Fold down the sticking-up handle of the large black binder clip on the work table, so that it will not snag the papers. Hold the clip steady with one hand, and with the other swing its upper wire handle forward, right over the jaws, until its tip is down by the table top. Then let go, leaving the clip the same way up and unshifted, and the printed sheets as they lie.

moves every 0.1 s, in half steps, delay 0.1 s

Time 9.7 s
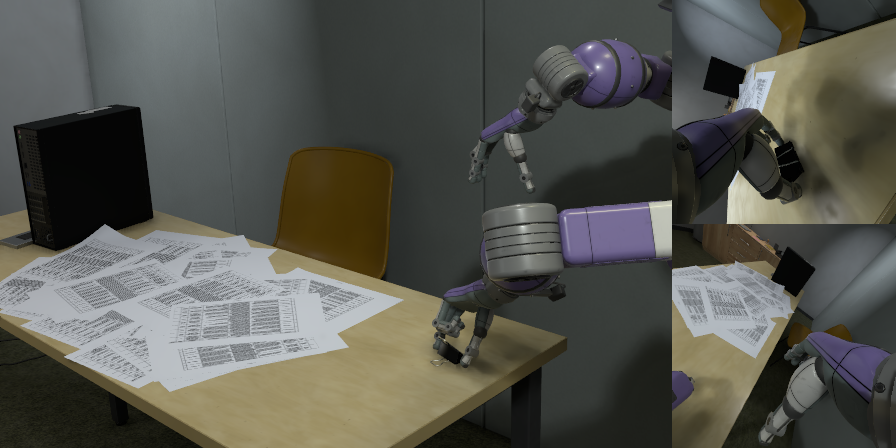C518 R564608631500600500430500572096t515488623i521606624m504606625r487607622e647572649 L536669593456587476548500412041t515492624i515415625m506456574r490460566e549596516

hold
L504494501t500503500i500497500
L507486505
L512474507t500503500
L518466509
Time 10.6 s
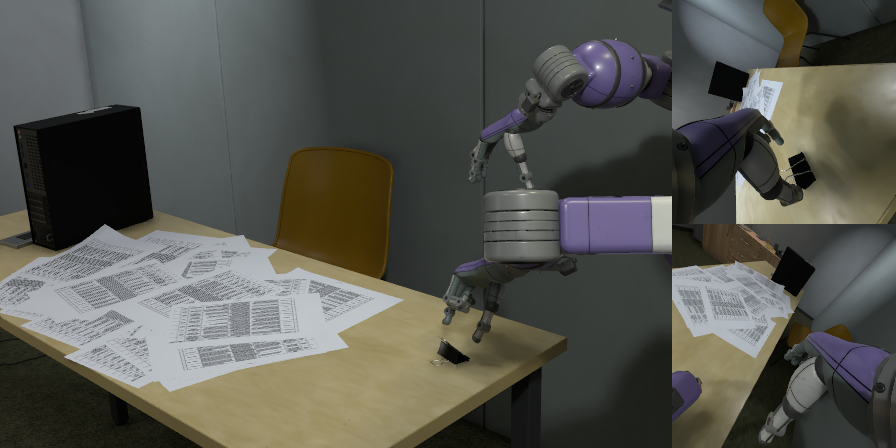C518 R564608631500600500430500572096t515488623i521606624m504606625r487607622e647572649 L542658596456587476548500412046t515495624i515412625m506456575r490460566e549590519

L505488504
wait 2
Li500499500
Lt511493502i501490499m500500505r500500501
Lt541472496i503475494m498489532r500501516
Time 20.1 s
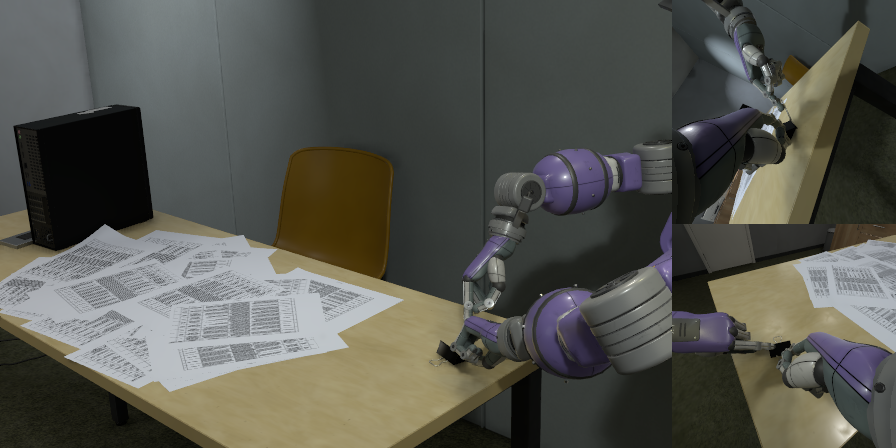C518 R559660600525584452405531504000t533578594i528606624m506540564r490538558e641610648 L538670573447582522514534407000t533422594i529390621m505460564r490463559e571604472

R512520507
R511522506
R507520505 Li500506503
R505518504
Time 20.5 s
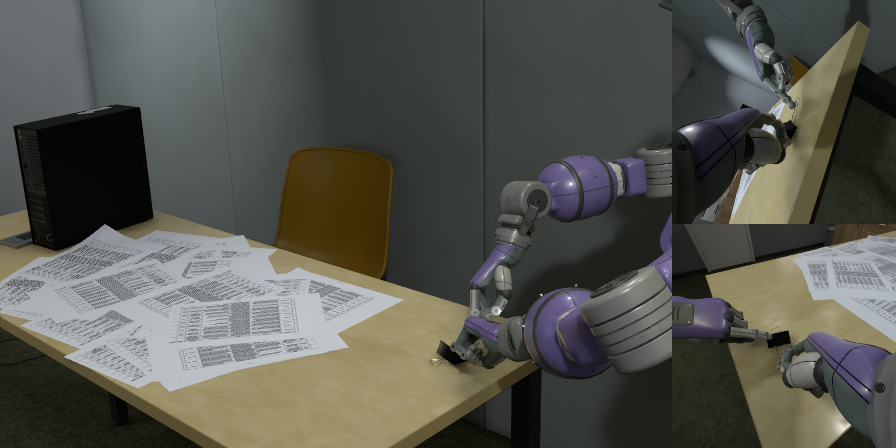C518 R561664602525584452405531504000t533578594i528606624m506540564r490538558e642612650 L538670573447582522514534407000t533422594i529390621m505460564r490463559e571604472

R504516501
R502512501 Li499506502
R500510500 Li499505502
L498506499
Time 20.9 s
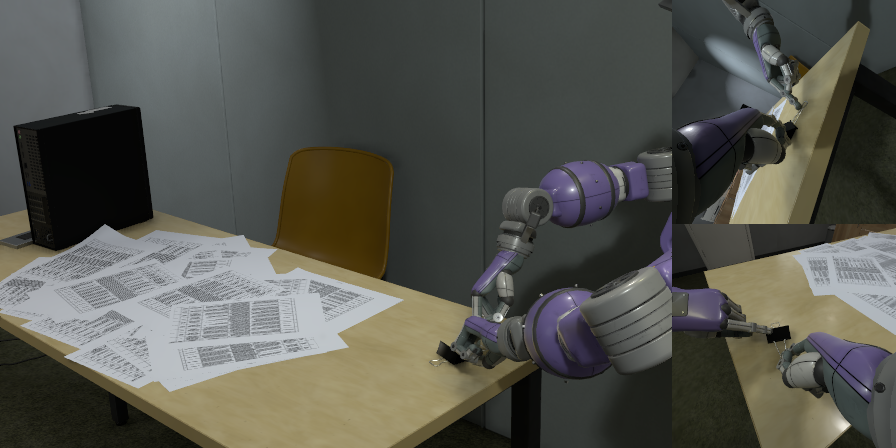C518 R562667602526584452405531504000t533578594i528606624m506540564r490538558e643614650 L538670573447582522514534407000t533422594i529390622m505460564r490463559e571604472

Ri500504498
Ri500504497 L498504499i500504501
Ri500504497
Ri500505496 Li500505501
R500498500 L499502502i500506502
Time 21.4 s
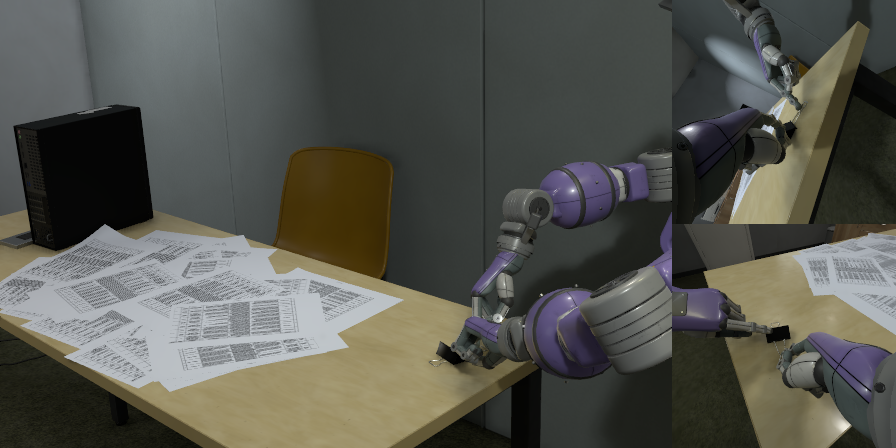C518 R562667602525584452405530504000t533578594i529606624m506540564r490538558e643614650 L538670573447582522514534407000t533422594i529389621m505460564r490463559e571604473

R500492500i500504496 L500498504
R500480500 L502496505i500506502
R500470500i500500501 L504494506
R501462503 L502488505
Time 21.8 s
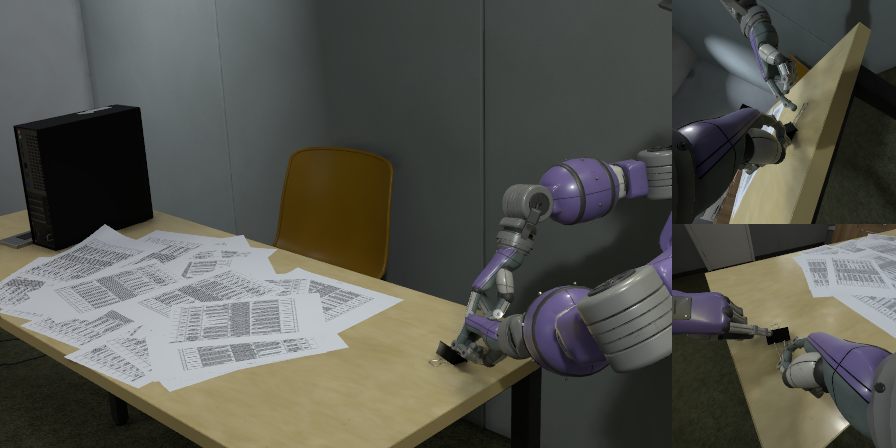C518 R562663602525584452405531504000t533578594i529612620m506540564r490538558e643612650 L538669574448582521515534407000t533422594i529394623m505460564r490463559e571604473

R500458504i500498501 L500480504i500499500
R502452507 L501466503i500496499
R507452511 L502458501i500495498
R517468530 L502462501496494499500
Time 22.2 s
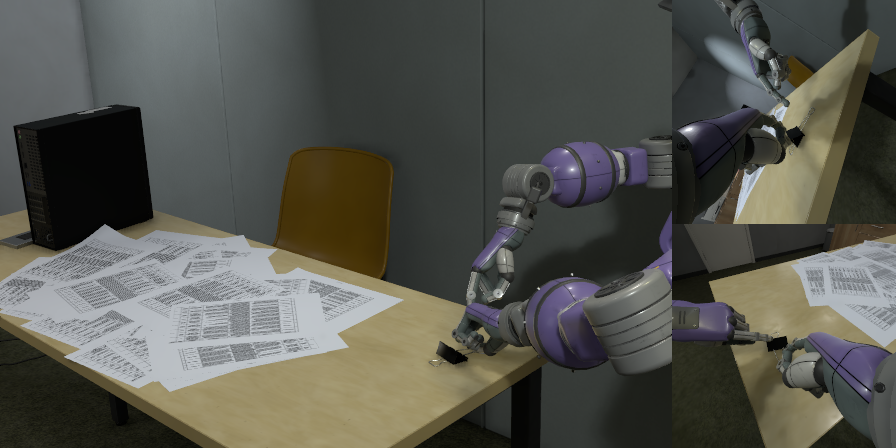C518 R562654603525584452405531504000t533578594i529609621m506540564r490538558e644608651 L539664574447582521515533407000t533422594i529393622m505460564r490463559e572604472

R525490546 L505472504490490498500
R526502550 L509476516484484496500
R524502543 L511474528481478495500
R523502541 L509480540479478494500
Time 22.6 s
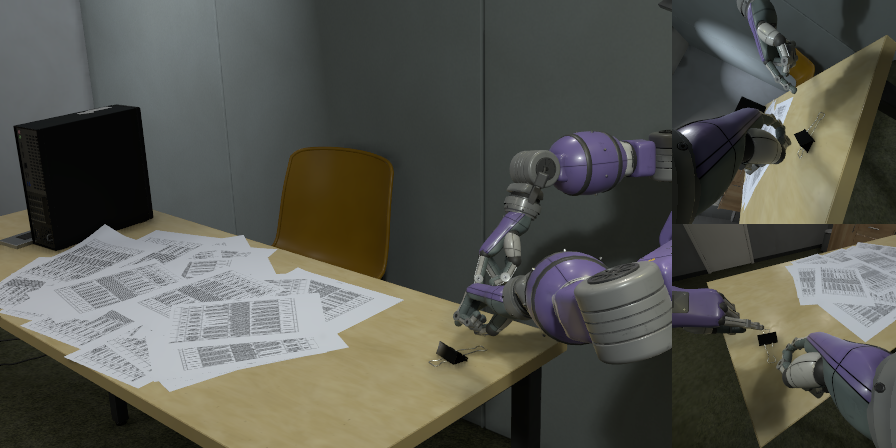C518 R568652613525584452405531504000t533578594i529610621m506540564r490538558e651607657 L540657577448585506526523406000t533422594i529390621m505460564r490463559e566600478

R521502540 L506488552477478493500e425442619
R517500530 L505496566477476493500e432442647
R510500519 L507504573479476494500e448450654
R505500510 L504508568482482496500
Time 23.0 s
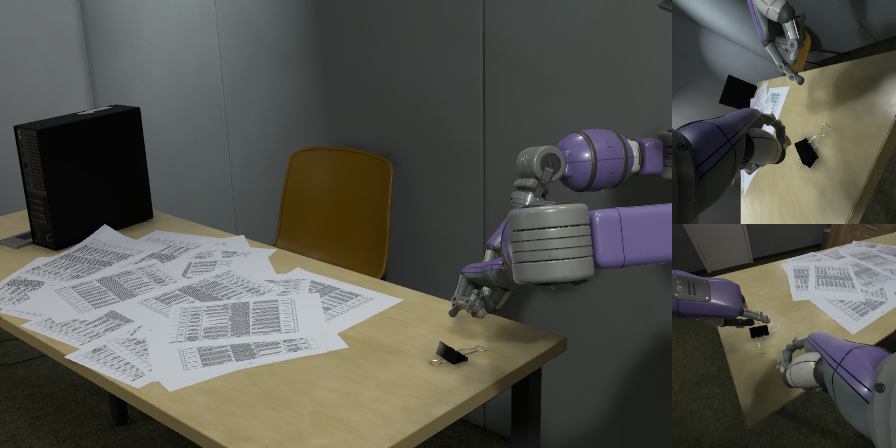C518 R571652620525584452405531504000t533578594i529610621m506540564r490538558e655607660 L542656589454587483543506410000t533422594i529390621m505460564r490463559e552588508

L504510557486488497500
L502506533494494498500
L500502511500498500500
hold
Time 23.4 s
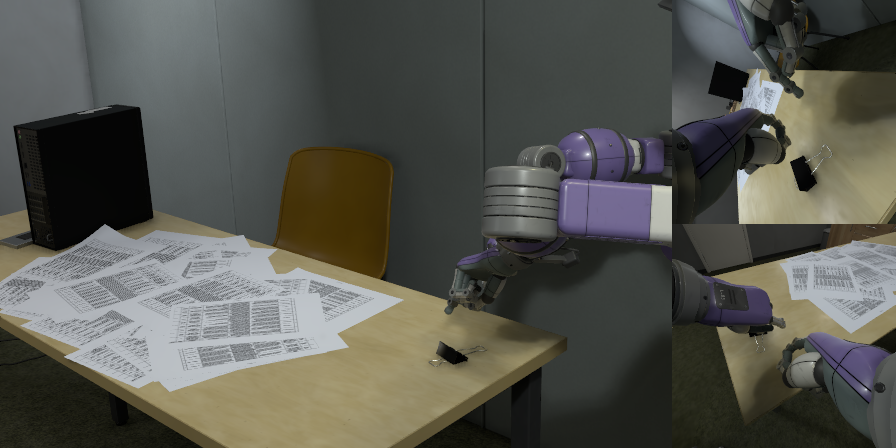C518 R572652621526584452405531504000t533578594i529610621m506540564r490538558e656607660 L542657597457587475549499413000t533422594i529390621m505460564r490463559e550585522

hold
hold
Lt500507508i498500501
Lt497527523i494502502m501499503r500499501
Lt490562532i490503503m501498507r500499504
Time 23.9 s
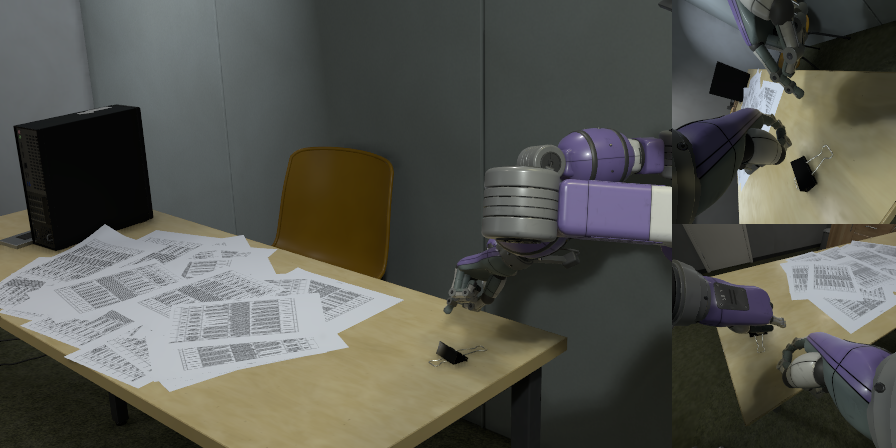C518 R572652621526584452405531504000t533578594i529610621m506540564r490538558e655607660 L542657597456586475549500413000t533425599i528390621m505460564r490463559e550585522

Lt485576522i491504502m501499507r500498506
Lt486561507i493503501m500499506r500498506
Lt491536496m500498504
Li498501500
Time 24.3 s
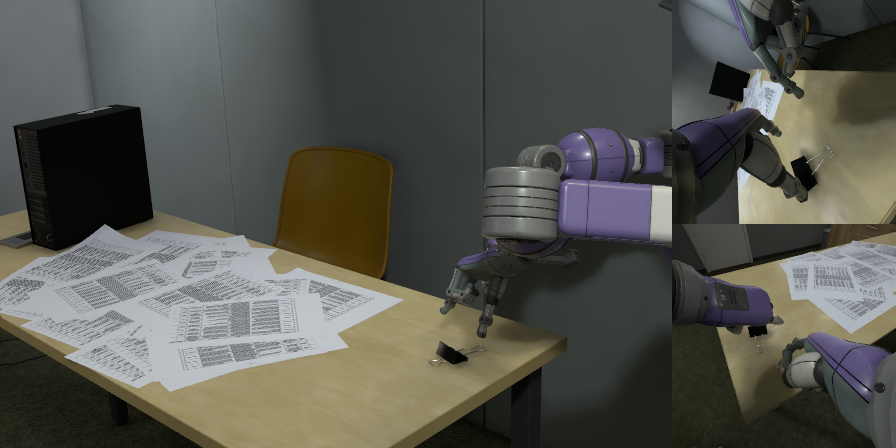C518 R572652621526584452405531504000t533578594i529610621m506540564r490538558e655607660 L542657597456587475549500413061t518502626i517394624m506458572r490460565e550585522

Lt498507498
hold
L499502497t499496501i499510502
L495508496t500489501i500515502
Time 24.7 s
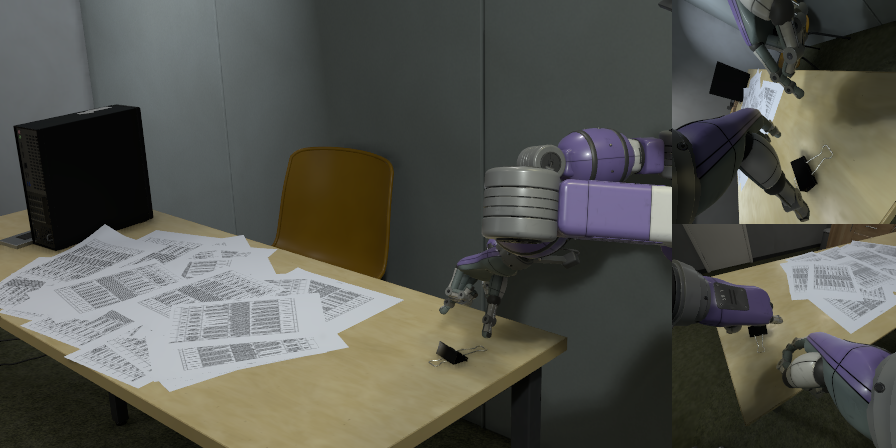C518 R572652621526584452405531504000t533578594i529610621m506540564r490538558e655607660 L542657596456586476549500413072t515512623i515395624m506457574r490460566e550585522

L490516492500502500500t500487501i500516501
L485524490t500488500i500511500
L483530489500502500500i500504500
L483532489i500502500
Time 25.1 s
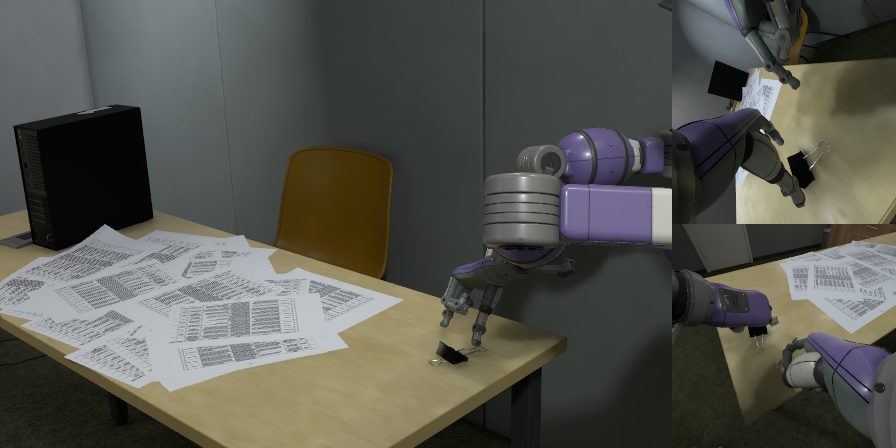C518 R572652620526584452405531504000t533578594i529610621m506540564r490538558e655607660 L539662594456586476548500412046t515496626i515413625m506457574r490460566e550588519

L485530490500502500500t500498498i500501500
L486526492t500501500i500504500
L489522494t500499500i500501500
L493516495t500498500i500501500
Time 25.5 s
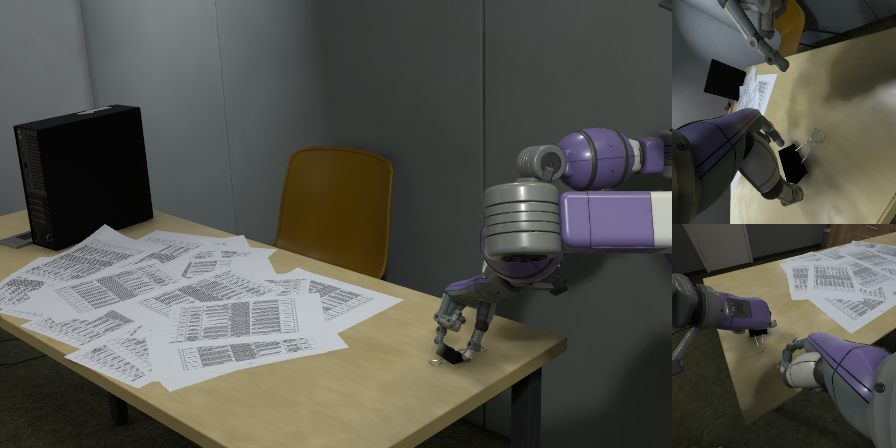C518 R572652620526584452405531504000t533578594i529610621m506540564r490538558e655607660 L536667593456586476547500412044t515495624i515416625m506457574r490460566e550590518

L494508498t500492500i500505500m500500499r500500499
Lt500498500i500499500m500500501r500499500
Lt500499500m500500501r500499500
Lt500501500i500501500r500500501
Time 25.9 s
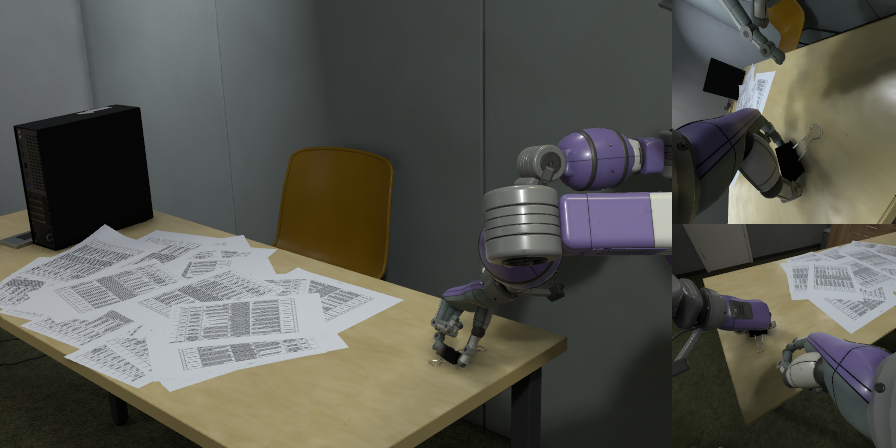C518 R572652620526584452405531504000t533578594i529610621m506540564r490538558e655607660 L535669592456586476547500412040t515491624i515416625m506457575r490459566e550591518

Lt500494500i500509500
Lt500489500i500512500
Lt500489500i500511500
Lt500490500i500505500
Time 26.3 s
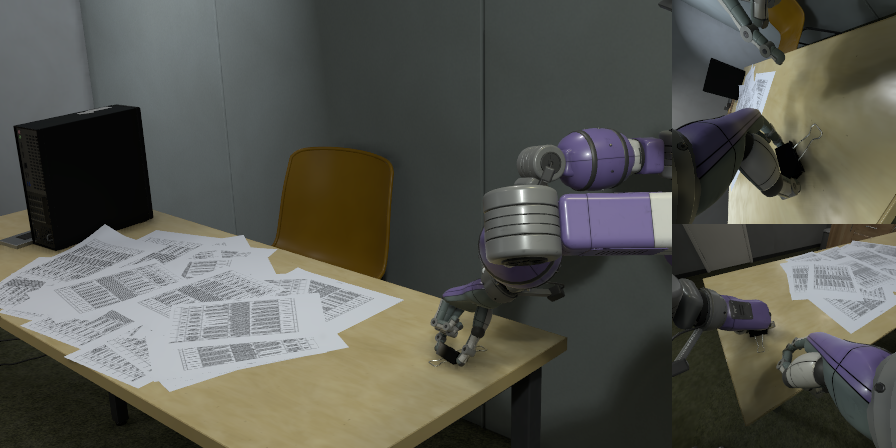C518 R572652620526584452405531504000t533578594i529610621m506540564r490538558e655607660 L535669592456586476547500412028t515484624i515425626m506457575r490460567e550591518

Lt500501500m500500499r500500499
Lt501497499i501507498m500500498r500500498
Lt501493498i501512497m500500497r500500497
Lt501490498m500500497r500500497
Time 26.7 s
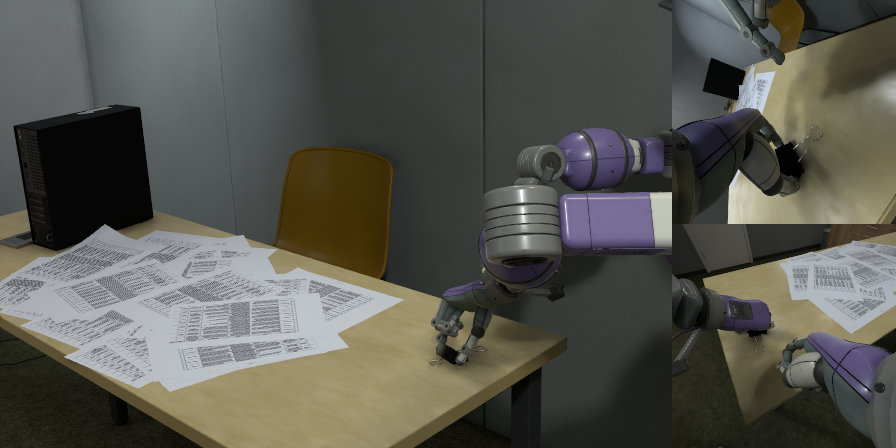C518 R572652620526584452405531504000t533578594i529610621m506540564r490538558e655607660 L535669592456586476547500412026t515484624i515428625m506457573r490460565e550591518

Lt501487498i501510498m500500497r500500497
Li501509499m500500497r500500497
Lm500500497r500500497
Lt500490499i501510499m500500497r500500497
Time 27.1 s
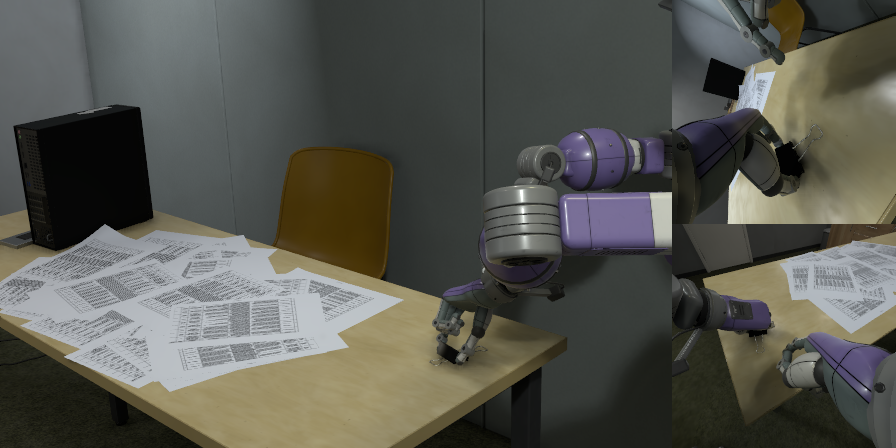C518 R572652620526584452405531504000t533578594i529610621m506540564r490538558e655607660 L535669592456586476547500412024t516482624i515429625m506456569r490460561e550591518

hold
Lt500493500i501508499m500500497r500499497
L498498499t500496500i500504500m500500497
L488496498i500503500m500499498r500498499
L478496496t500494499m500499500r500499501
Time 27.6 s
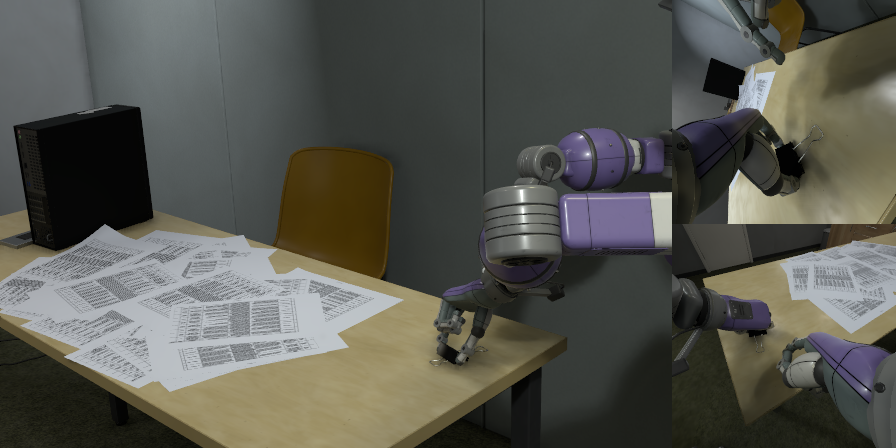C518 R572652620526584452405531504000t533578594i529610621m506540564r490538558e655607660 L535669592456587476547500412026t515483624i515429626m506456565r490459557e550591517

L462496492i500504499m500500501
L445494488m500500502
L431494485
L420496485i501505499r500501501
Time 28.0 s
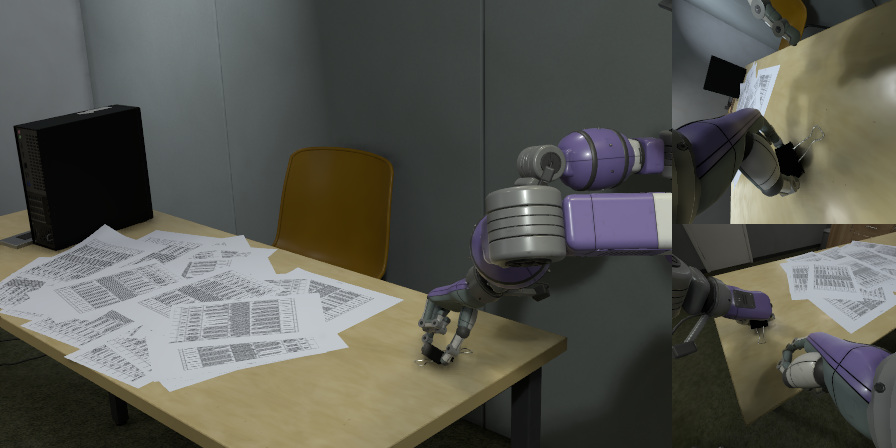C518 R572652621526584452405531504000t533578594i529610621m506540564r490538558e655607660 L527668591456586476547500412026t515483624i515429625m506456566r490458558e550590514

L412498484t500494499i501506499e503504486
L405500481500498500500t500492499i501507499m500500499r500500499e502506490
L401502480t500491499i501508499m500500498r500499498
L403502480t500490499i501509499m500500497
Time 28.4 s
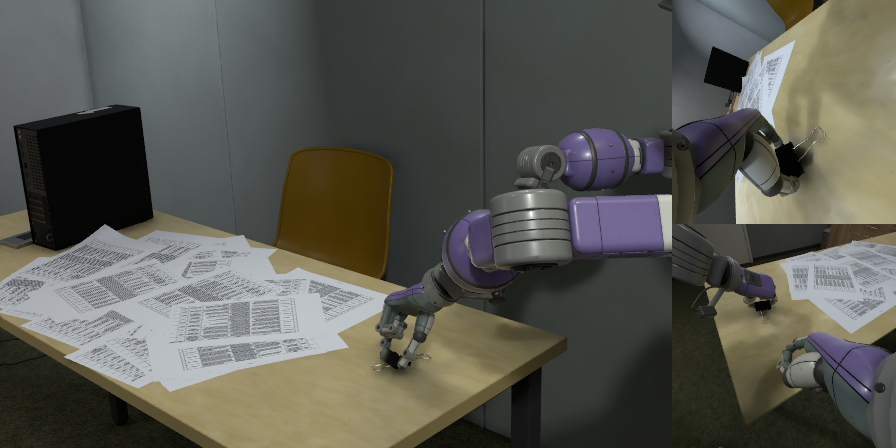C518 R572652620526584452405531504000t533578594i529610621m506540564r490538558e655608661 L508667587456587476548499412025t515483624i515429625m506456567r490459559e551590511

L408502482t500489499i501510498r500499498
L414504485i501511498m500499498
L420506485t501489499
L430506486i501510498
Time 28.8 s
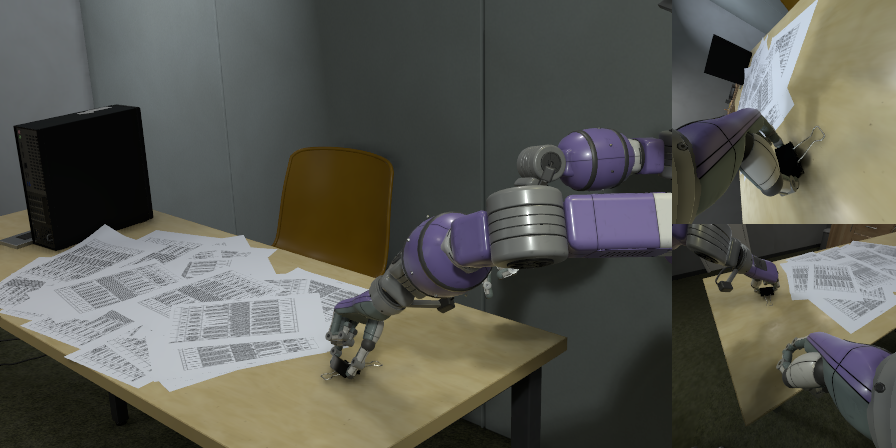C518 R572652620526584452405531504000t533578594i529610621m506540564r490538558e655608661 L488668583457587476548499412025t515483624i515429625m506455563r490457556e550590515

L447506488502498501500
L464506493
L478504496t501490498i501509498
L488506498t501491499i501508499
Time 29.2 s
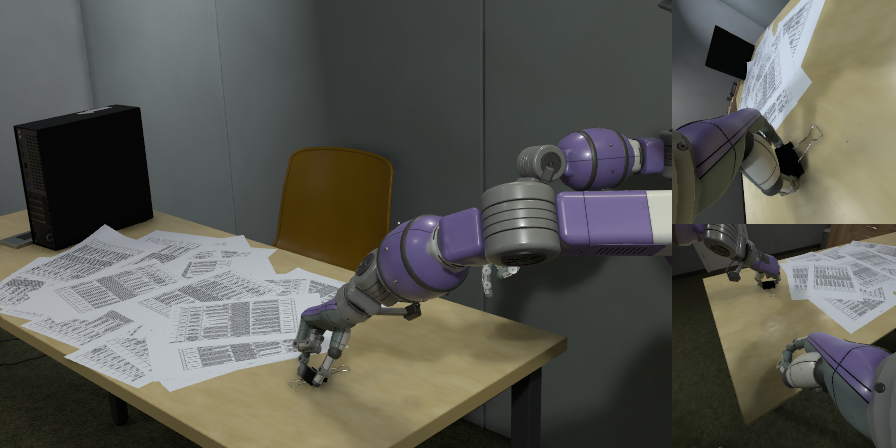C518 R572652620526584452405531504000t533578594i529610621m506540564r490538558e655608661 L475669580457587476548500413026t515483624i515429625m506455563r490457556e549591521

hold
Lt501490499i501508499
Lt501489498i501510498
L501506498498500499500
Lt501487498i501511498
hold
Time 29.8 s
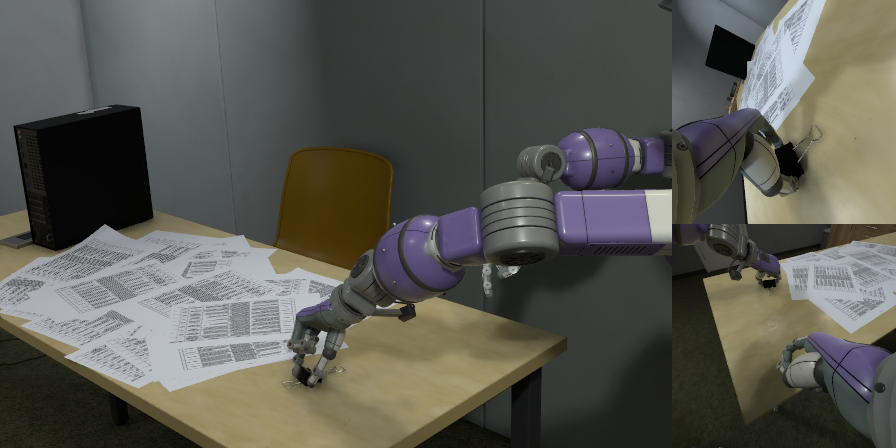C518 R572652620526584452405531504000t533578594i529610621m506540564r490538558e655608661 L474669581456587476548500412025t515483624i515430625m506455563r490457556e549591521

Lt502485498i502512498
Lt503473494i504523493m500501501r500500501
L499502497t503466490i505531489
Lt501485497i502515496
Lt500502500i499500500m500499499r500500499
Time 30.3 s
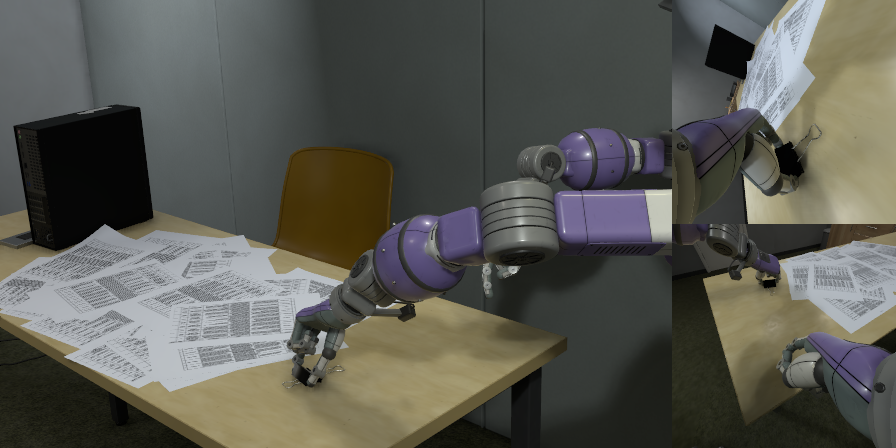C518 R572652620526584452405531504000t533578594i529610621m506540564r490538558e655608661 L474669580456587476548500412023t515481624i514430625m506456564r490457557e549591521

Lt499503500i500499500r500500499
Lt499503500i500498500
Lt500503500i500497500
Lt500504500i500495500
Lt501510500i501486500m500501505r500502504
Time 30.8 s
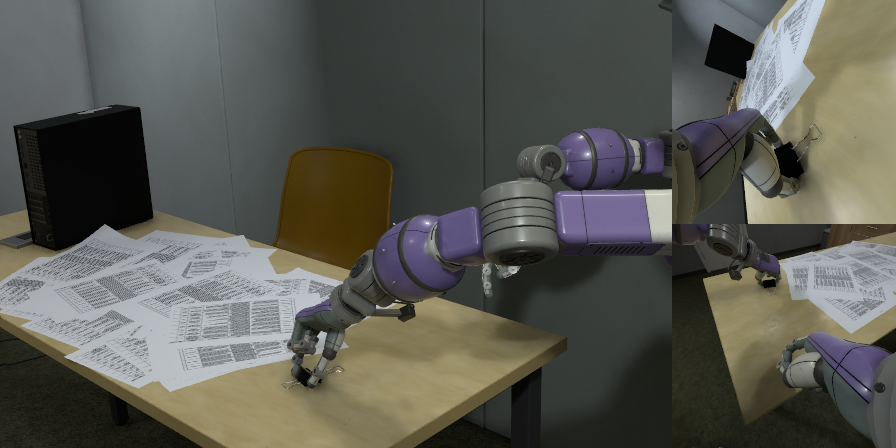C518 R572652620526584452405531504000t533578594i529610621m506540564r490538558e655608661 L474669580456587476548500412029t514485624i514428625m506454563r490457556e549591521

Lt500508500i501484500m500501506r500503506
Li501486500m500500506r500502508
Lt500501500i501491500m500500506
Lt500498500i501496500m500501505r500500504
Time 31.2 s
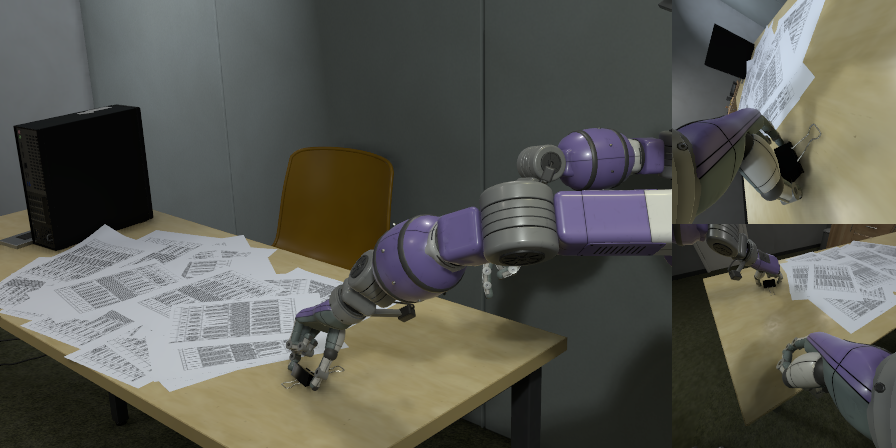C518 R572652620526584452405531504000t533578594i529610621m506540564r490538558e655608661 L474670580456587476548500412045t515494624i515411625m506455569r490460563e549591521

Lm500501504
Li501498500
Lt501489500i501511501
Lt501480499i501522500m500500497r500500497
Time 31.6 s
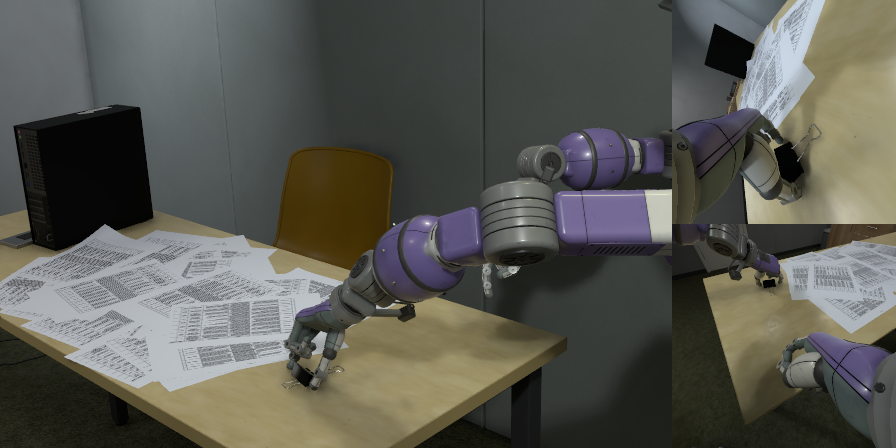C518 R572652620526584452405531504000t533578594i529610621m506540564r490538558e655608661 L474669580456587476548500412042t515490624i515410625m506456574r490460566e549591521

Lt502475497i502528498
Lt501488498i501519497m500500497r500500497
L503500499t500496500i501509499r500500499
L506494500t500512503i500493502m500500501r500500501
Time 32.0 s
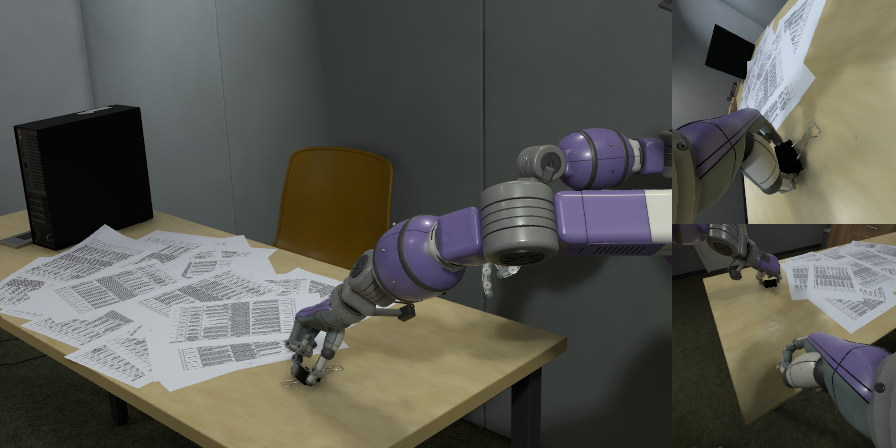C518 R572652620526584452405531504000t533578594i529610621m506540564r490538558e655608661 L474669580456587476548500412023t515479624i515426625m506456570r490460562e549591521

L509482505t500525502i500478502m500500503r500500503
L515468510t500528499i500473499m500500504r500500504
L521456512t500523496i500478496
L527448514t500512497r500500501e507478477
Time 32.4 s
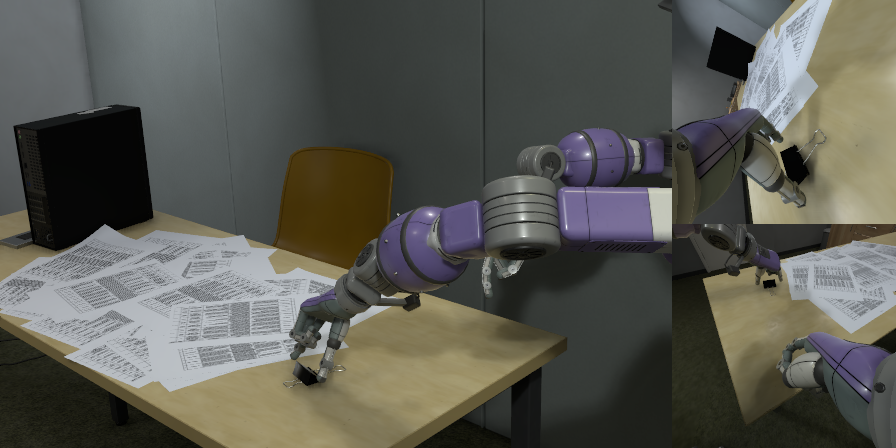C518 R572652621526584452405531504000t533578594i529610621m506540564r490538558e655608661 L478663582456587476548500412063t515507624i515401626m506456574r490460566e550588519

L528444517
L529442515
L525448514
L519462512
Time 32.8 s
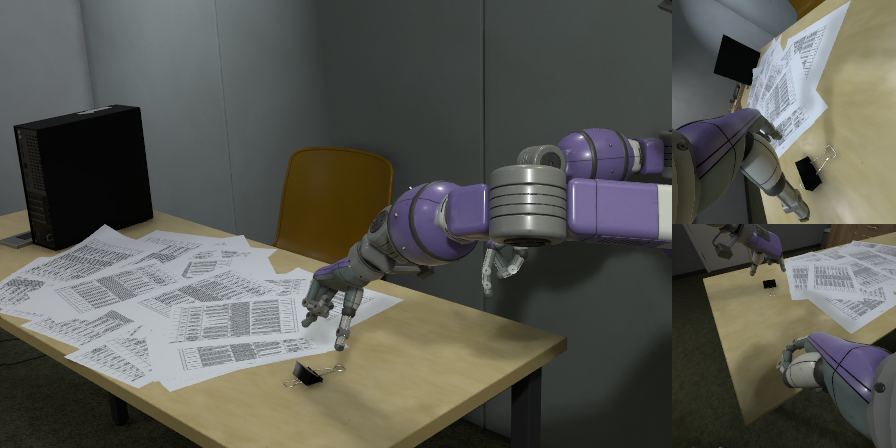C518 R572652620526584452405531504000t533578594i529610621m506540564r490538558e655608661 L483652585456587476548500412070t515512623i515399625m506456574r490460566e551584516

L512478507
hold
hold
hold
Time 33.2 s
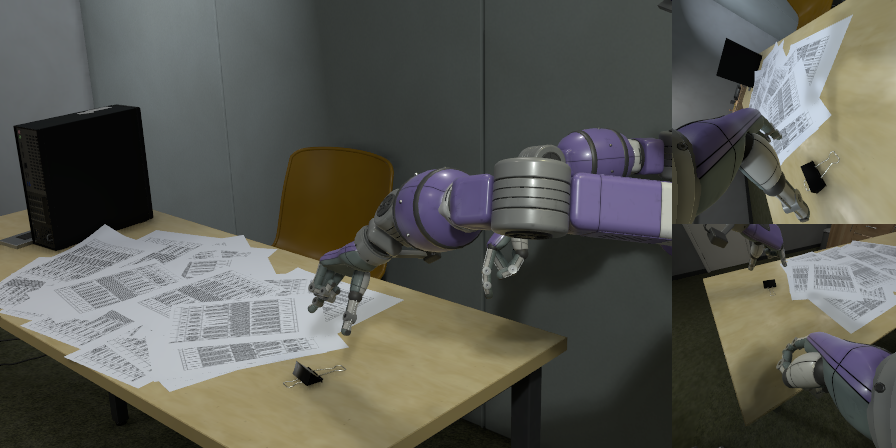C518 R572652620526584452405531504000t533578594i529610621m506540564r490538558e655608661 L485648586456587476548500412070t515512623i515399625m506456574r490460566e552581515

hold
hold
hold
hold
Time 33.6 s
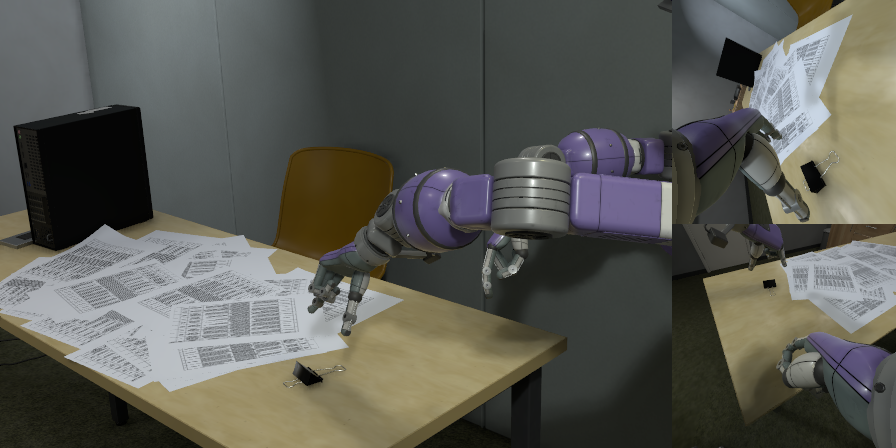C518 R572652620526584452405531504000t533578594i529610621m506540564r490538558e655608661 L485648586457587476548500412070t515512623i515399625m506456574r490460566e551581515

hold
hold
hold
hold
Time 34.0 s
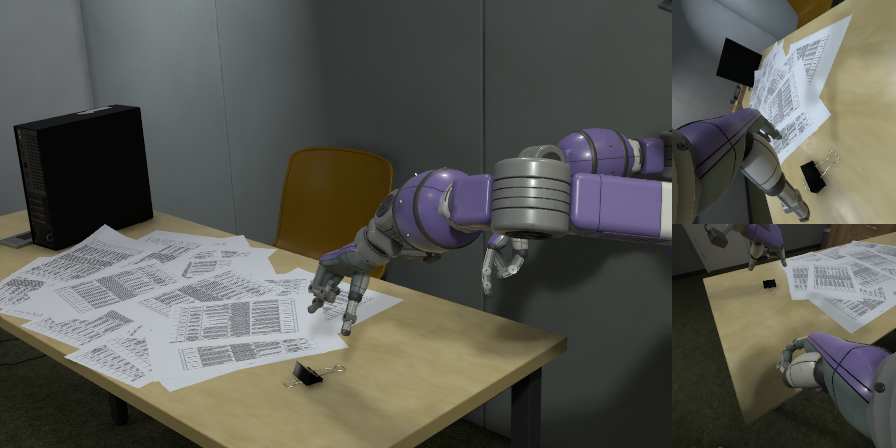C518 R572652620526584452405531504000t533578594i529610621m506540564r490538558e655608661 L485648586457587476548500412070t515512623i515399625m506456574r490460566e551581515

done
